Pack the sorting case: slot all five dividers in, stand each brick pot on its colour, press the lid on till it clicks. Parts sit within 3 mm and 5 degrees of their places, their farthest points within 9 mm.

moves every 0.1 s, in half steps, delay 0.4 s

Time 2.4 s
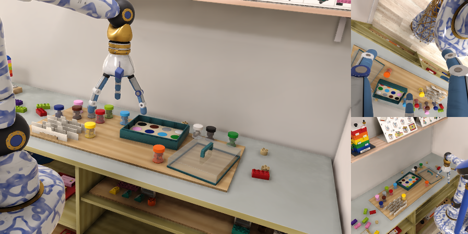C521 R466577469500600500406500535142t500418647i571541647m429541647e403503418

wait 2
R500502500e501490502
Re503480503
Re503472503
Re504468505
Re504462507
Re504460507
R499500498e506460506
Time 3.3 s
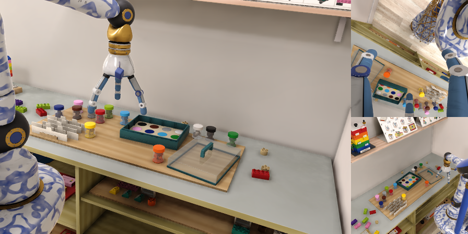C521 R466577469500600500406500535142t500418647i571541647m429541647e404500419

Re506464506
R500498500e504470507
R500498500e504478505
Re501486502
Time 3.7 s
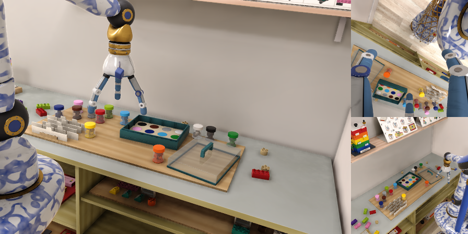C521 R466577469500600500406500535142t500418647i571541647m429541647e405492420

hold
hold
hold
hold
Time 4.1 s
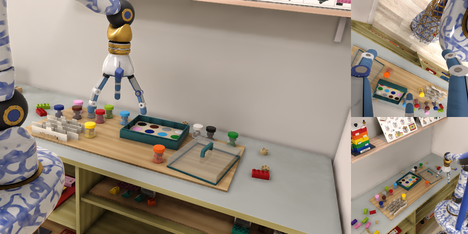C521 R466577469500600500406500535142t500418647i571541647m429541647e406487422

B501501500
B507503499
B515507499
B524512498
B532516498
B539519497
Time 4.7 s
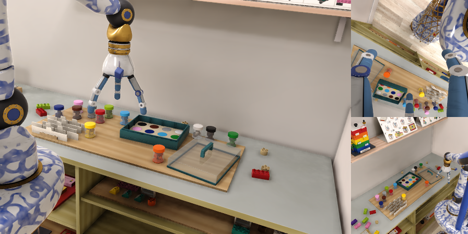C521 R466577469500600500406500535142t500418647i571541647m429541647e406487423

B543521497
B544522496
B544521497
B543521497
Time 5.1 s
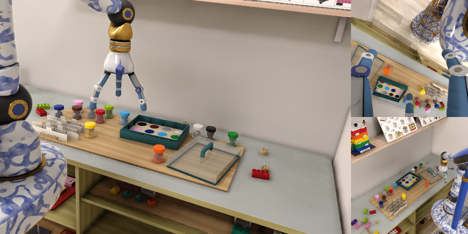C521 R465577481500600500406500535142t500418647i571541647m429541647e404487437

B540519497
B534517497
B527513498
B518509499
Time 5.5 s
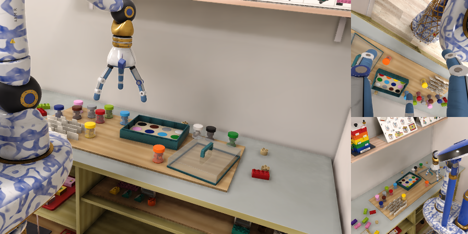C521 R463577501500600500407500536142t500418647i571541647m429541647e402487457

B509504499
hold
hold
hold
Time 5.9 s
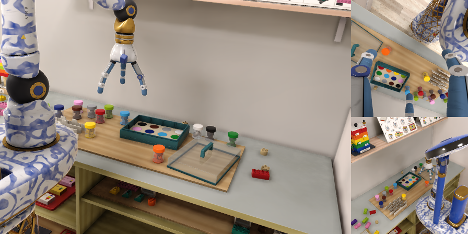C521 R463577516500600500407500537142t500418647i571541647m429541647e401487470

hold
R489508512500506500500t500504500i497498500m503498500
R476516523500514500500t500509500i492495500m508495500
R462526538500522500500t500512500i490494500m510494500
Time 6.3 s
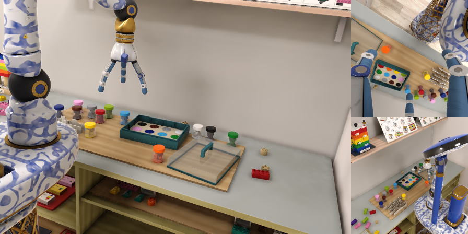C521 R463577517500600500407500537142t500418647i571541647m429541647e401487471

R452532547500528500500t500510500i491495500m509495500
R447536551500532500500t500508500i491495500m509495500
R445536552500532500500t500506500i491495500m509495500
R445536552501532502500t500505500i491495500m509495500
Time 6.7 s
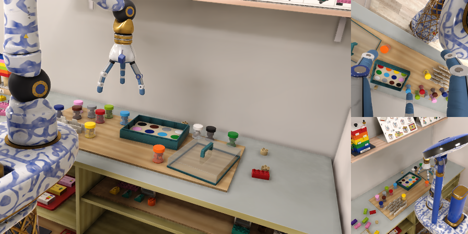C521 R459579520500600500410500543135t500424647i565538647m435538647e401486472

R448536553503532501500t500506500i491495500m509495500
R448536553502532499500t500507500i491495500m509495500
R445536552500532500500t500507500i490495500m510495500
R445536552501532502500t500508500i490494500m510495500
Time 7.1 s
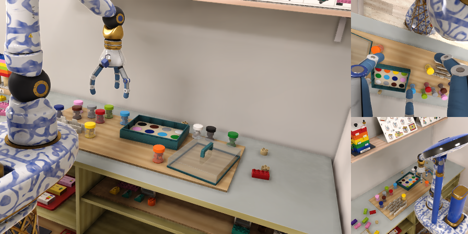C521 R448587531501600499422501562111t500435647i554531647m446531647e403486476

R448536553503532501500t500508500i490494500m510494500
R448536553503532501500t500508500i490494500m510494500
R448536553502532499500t500508500i489494500m510494500
R448536553500530500500t500509500i489494500m511494500
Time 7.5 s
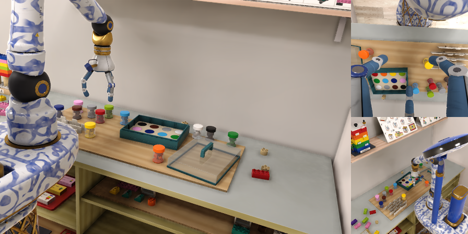C521 R437595542501600499439501579090t500443647i544526647m456526647e406487484

R445536552501530502500t500512500i489493500m511493500
R446536554503532501500t500512500i489493500m511493500
R448536553502532499500t500513499i489493499m511493499
R448536553502532499500t500513499i490494499m510494499
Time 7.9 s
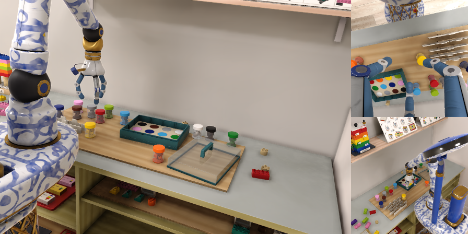C521 R426603553501600499459501591066t500452647i532519647m467519647e408489495

R447536551501532502500t500513500i494497500m506497500
R447536551501532502500t500512500i496498500m504498500
R448536553503532501500t500506500i499500500m501500500
R448536553502532499500t500505498i491495496m510495496
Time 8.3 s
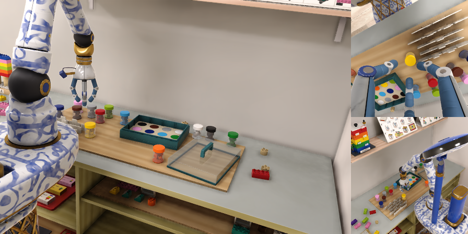C521 R414611565501600499480501598036t500467647i520511647m480511647e407493508

R448536553502532499500t500502500i499500500m501499500
R446536554502532499500t500503499i496498498m504498498
R448538553501532502500t500510496i490494494m510494494
R452542547501530502500t500502501i503501501m497501501
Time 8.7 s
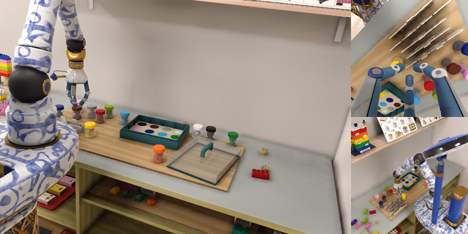C521 R403618576500600499504500600021t500480647i515509647m485509647e403499520

R459546541503524501500t500503499i497498499m503498499
R471546526502516499500t500496503i507504504m493504504
R487538513502508499500
R497522503i505503502m495503502
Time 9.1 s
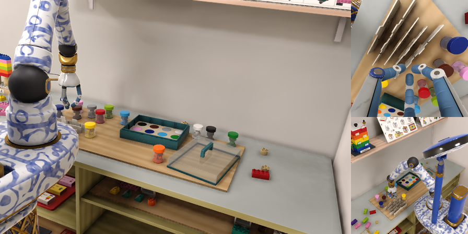C521 R392626587500600499527501596005t500486644i507504643m493504643e396508531

R500508500
hold
hold
R497512497
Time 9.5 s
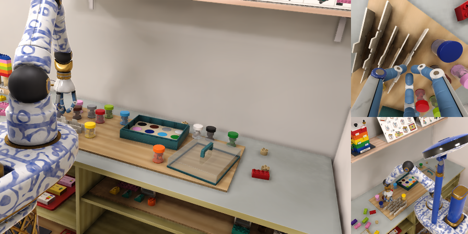C521 R387635592500600500537500593014t500484646i513507646m487507646e393514537

R492526494
R492532496
R497530499
R502518499
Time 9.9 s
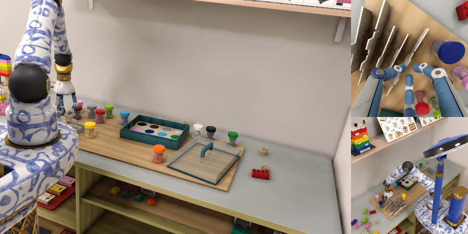C521 R387636592500600500536500593017t500483647i514508646m486508646e393514537

R502508499
hold
Rt500503500i498499500m502499500
Rt500505500i496498500m504498500
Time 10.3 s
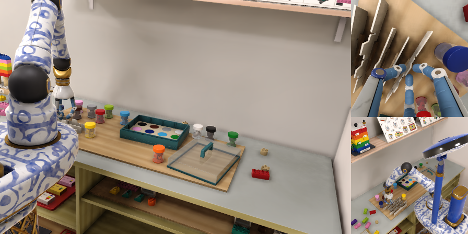C521 R386642591500600500536500593017t500483647i514508646m486508646e392518540

Rt500505500
Rt500505500i496498500m504498500
Rt500505500i496498500m504498500
Ri496498500m504497500
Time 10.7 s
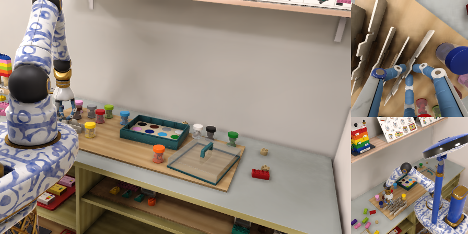C521 R386643591500600500536500593014t500486647i513507647m487507647e392518540

Rt500500499i500499500m505497500
Rm505496499
Rt500504499i498498499m502498499
Rt500513495i487492493m511493492
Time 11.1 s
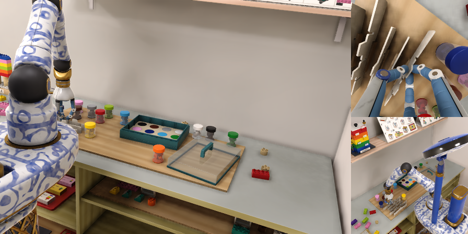C521 R386643591500600500536500593006t500490648i509506647m490506647e392518540

Rt500521489i478487484m520488484
Rt500525484i474484478m526484477
R500498500i476484480m524484479
R500492500t500523485
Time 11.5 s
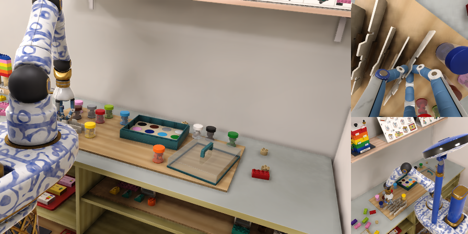C521 R386643591500600500536500593003t500490647i508505647m494505647e392518540

R501482502i476485480m524484479
R501460502
R500436500
R502410499
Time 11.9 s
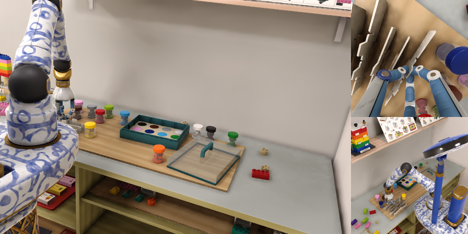C521 R386642591500600500536500593000t500492647i506505645m495505646e392517540

R508400499
R539416502
R573444503498498501500
R598474503
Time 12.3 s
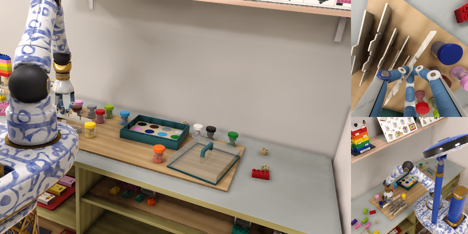C521 R386630591500600500536500593000t500492647i506505645m495505646e393510533

R608492502498498501500
R612500501500498500500
R612500501
R613500503500498500500
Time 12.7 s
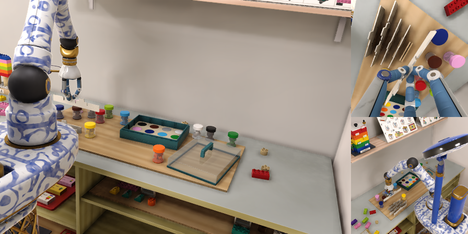C521 R399617592500600500536500593000t500492647i506505645m495505646e400505527

R613500503500498500500
R613502503500498500500
R610500502502498499500
R610500502
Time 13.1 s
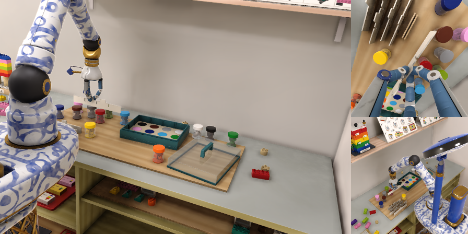C521 R423617592499600500534501594000t500492647i506505645m495505646e411506528

R613500503500498500500
R612502501500496500500
R613500503
R613500503
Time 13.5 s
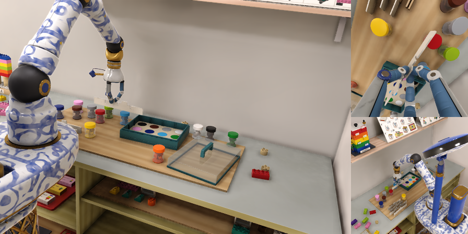C521 R446617593499600500533500594000t500492647i506505645m495505646e422510529

R610504502500498500500
R597518502
R580532501502498499500
R547540501
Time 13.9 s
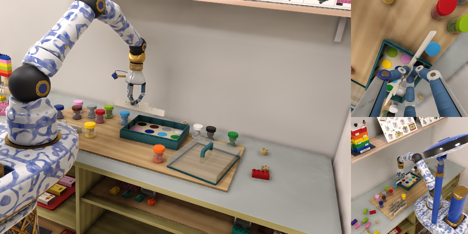C521 R470617593498600500531501595000t500492647i506505645m495505646e434517531

R517538501
R500524500
hold
hold
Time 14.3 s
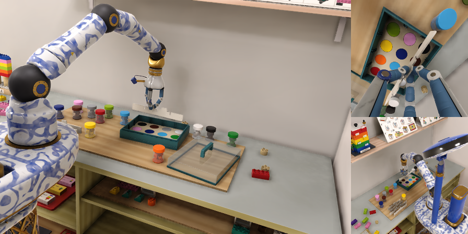C521 R487623593497600500530501595000t500492647i506505645m495505646e444527533

hold
R501506502
R503514501498500501500
R503516501
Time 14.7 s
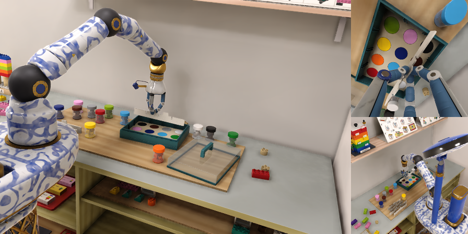C521 R487626593498600500530500595000t500492647i506505645m495505646e444529534

R503514501
R500510500
R500506500500498500500
R500506500
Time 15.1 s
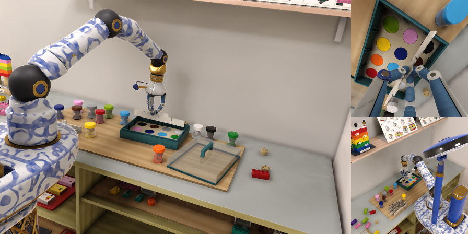C521 R487628593498600499530501595000t500492647i506505645m495505646e445530535

R502508499501500502500
R502508499
R502508499499500498500
R502508499499500496500
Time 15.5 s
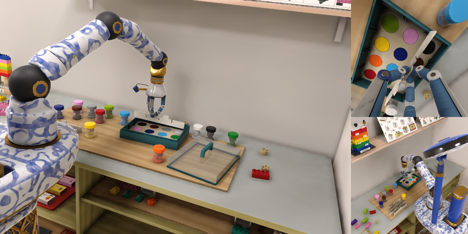C521 R487630593498600499529501596000t500492647i506505645m495505646e445532535

R499508498499500496500
R497510499499500496500
R498512501499500496500
R500510500
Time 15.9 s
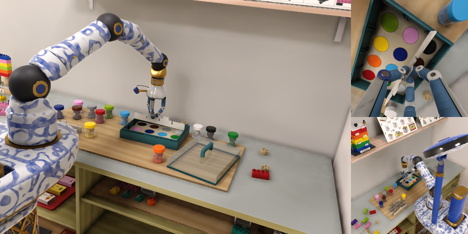C521 R488632593498600499529501596000t500492647i506505645m495505646e445533536

hold
hold
R502498499t500517490i481488486m519488486
R502496499t500506497i493496496m507496496
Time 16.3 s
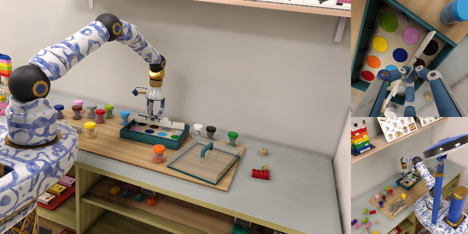C521 R487634593500600498529501596000t500492646i506505645m495505645e444533537

Rt500499500i501500500m499500500
R500496500t500499500i501500500m499500500
R500496500t500499499i501501499m498501499
R500492500t500499499i501501499m498501499
R500480500t500495499i504502500m495502500
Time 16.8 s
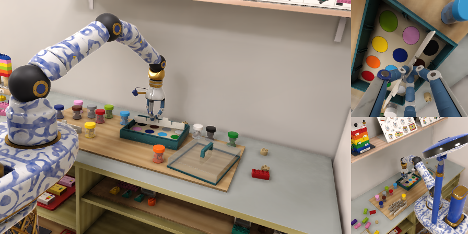C521 R487633593500600498529501596001t500490647i507506646m495505646e444533537

R503468497t500488500i510505501m488505501
R516468484t500484500i515507501m485507501
R529476472502500499500t500486500i514507501m486507501
R528490470503502501500t500492500
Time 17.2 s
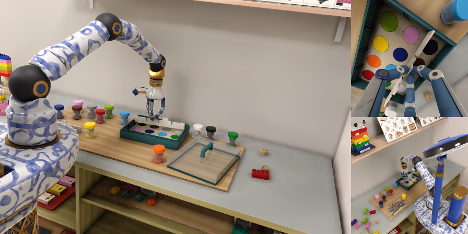C521 R488631593500600498529501596007t500488646i509507645m492507645e444532536

R520504477t500497500i505502500m495502500
R511516488
R505522496
R500524500
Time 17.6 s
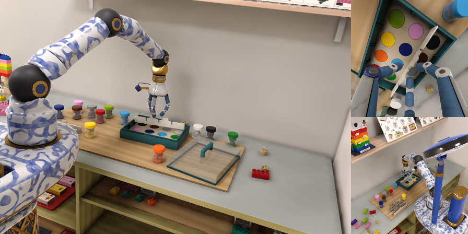C521 R492627589500600500530500596039t500471646i523514647m477514647e446528533

R500526500
R499528498500500500500m499501501
R499526498m499501501
hold
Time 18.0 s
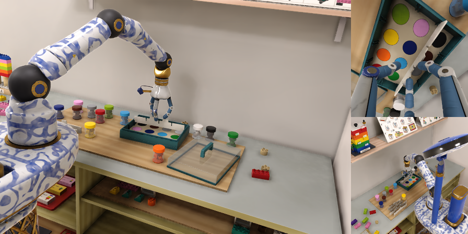C521 R494630587500600500530500595041t500471647i525514646m476514646e447530532

R498508501i501500501m498501501
hold
hold
R496488499i501501501
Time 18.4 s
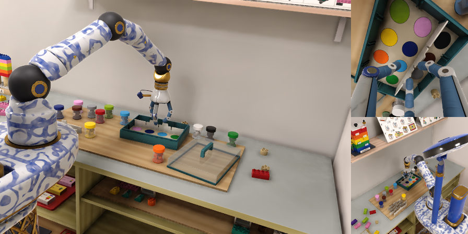C521 R494634587500600500530500595041t500471647i525514646m476514646e448531533

R484472497t500503500i499499501m501500501
R451472493t500508500i493496500m507496500
R418484487t500512500i489494500m511494500
R398494485500502500500t500503499i495497498m505497498
R391498483t500510496i486492494m514492494
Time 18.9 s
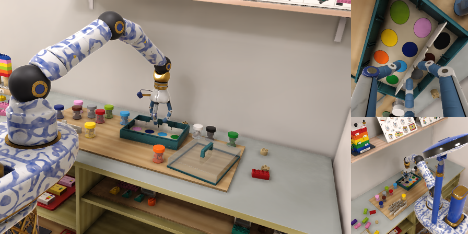C521 R492631587500600500530500595042t500471647i525515647m474515647e447529532

R389498482t500503500i497498500m504498500
R389498482498502501500t500507498i492495497m508495497
R389498482t500511495i486492492m514492492
R389498482499502503500t500498501i502501501m498501501
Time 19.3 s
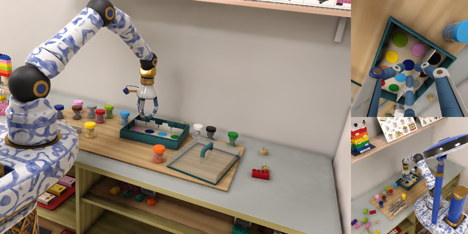C521 R473630584501600501531499595022t500480645i516509645m484509645e436518530

R389498484t500502500i496498499m504498499
R389500484500502500500t500494504i508505505m492505505
R389500484500502500500
R391498481
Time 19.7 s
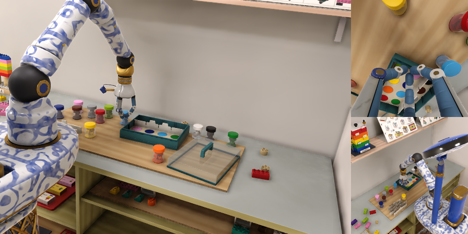C521 R449630580501600500532500595000t500490642i506503642m493503642e424510528

R391498481499502503500
R391500483
R389500484498502501500
R389498484
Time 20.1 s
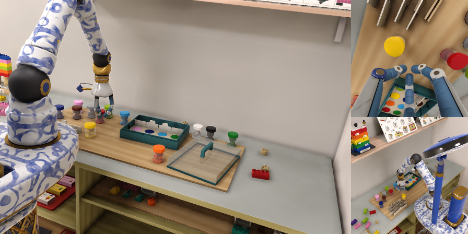C521 R426630577501600501533499594015t500484646i513507646m487507646e412505526

R391500481500502500500
R393502483501502502500
R398506485499502503500
R410512488
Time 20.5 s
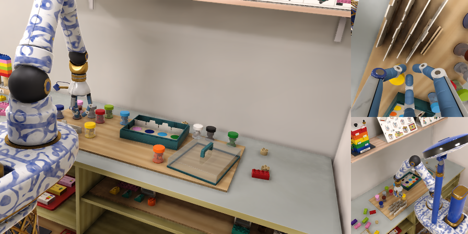C521 R402629574501600500534500594016t500484646i514508646m486508646e400502524

R442526492
R473532494
R493522498
hold
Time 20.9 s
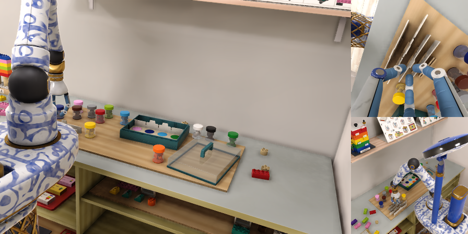C521 R381631570500600500536500593016t500484646i514508646m486508646e389503523

hold
hold
hold
R499514498
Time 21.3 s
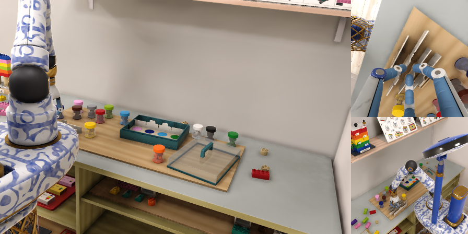C521 R377636570500600500536500593017t500484646i514508646m486508646e387505526

R497530497501502497500
R497536497
R499532498
R502520499
hold
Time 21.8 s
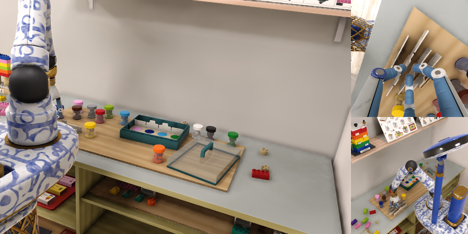C521 R377637569500600500536500593017t500484646i514508646m486508646e386507528

hold
Rt500502500i498499500m502499500
Rt500505500i496498500m504498500
hold
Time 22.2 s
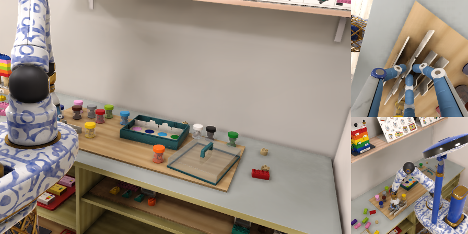C521 R377643569501600500537500593017t500484646i514508646m486508646e385509530

Rt500505500i496498500m504498500
Rt500505500i496498500m504498500
Rt500499500i496498500m504498500
Rt500499500i500499500m505497500
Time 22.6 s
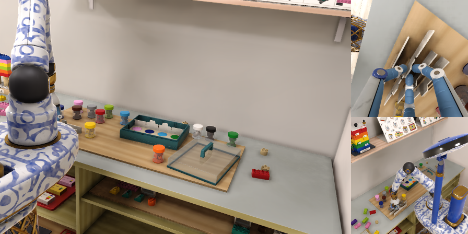C521 R377643569501600500536499593010t500488646i511506647m488507647e385509530

Rm505496499
Rt500502499i498499499m502498499
Rt500510495i488493493m510494493
Rt500518490i478488485m519488485
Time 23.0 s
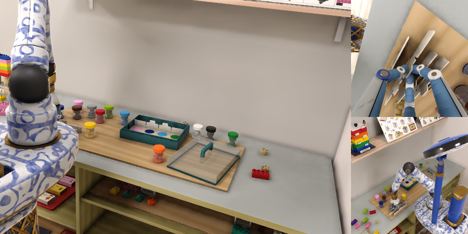C521 R377643569501600500536499593005t500488647i509505647m492505647e385509530

Rt500523486i473484478m525485478
R500498500i475485479
R500492500t500521487
R500482500
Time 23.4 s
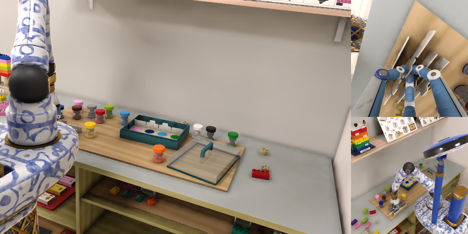C521 R377643569501600500536499593000t500490646i506504646m495504646e385509530

R500462500
R500440500
R500416500
R504404501
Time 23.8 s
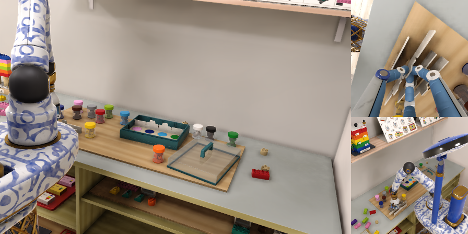C521 R377641569501600500536499593000t500490646i505504645m495504645e385508529

R531414505
R561436507498498501500
R587466509
R600488509500498500500
